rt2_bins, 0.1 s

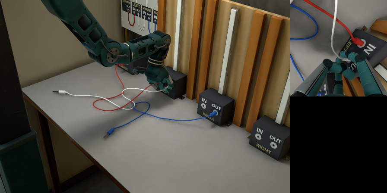R 549 1 876, 41 0 -91, 91 -1 41, 19, tips 0 29 106, 11 6 152, -11 6 152. Base. Camera -312 -823 1638, 56 61 -56, 74 -67 1

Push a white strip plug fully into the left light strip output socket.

0 128 128 128 128 128 128 218 128 128 128 128 128 128 128 128 128 128 128 128
